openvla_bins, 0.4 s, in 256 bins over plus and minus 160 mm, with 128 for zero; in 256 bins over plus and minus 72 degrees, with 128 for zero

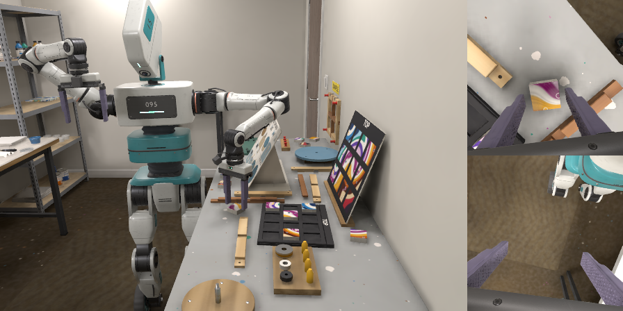R -549 -137 1349, 4 95 31, 100 -4 1, 128. L 10 183 1384, 3 95 31, -76 -18 63, 70. Base. Camera 633, -4 -95 -31

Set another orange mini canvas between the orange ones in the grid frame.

128 128 128 128 128 128 255 128 136 131 128 128 128 82 128 128 128
